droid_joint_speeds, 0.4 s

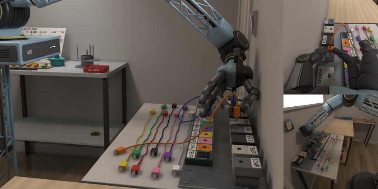R joints 11 68 24 69 97 -81 47, 891 -200 121, 1 -83 -56, -100 3 -5, 12, tips 0 -21 176, 30 96 176, 0 14 177, -30 95 176. Torso joints 596. Base. Camera 799 -1277 394, -17 96 -22, 98 17 0

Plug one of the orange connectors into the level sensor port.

[0.00, 0.03, -0.01, -0.02, -0.01, 0.01, 0.01, 1.00, 0.000, -0.014, 0.006, 0.000, -0.003, 0.000, 0.000, 0.023, 0.011, 0.000, -0.003, 0.000, 0.000, 0.000, 0.000, 0.000]
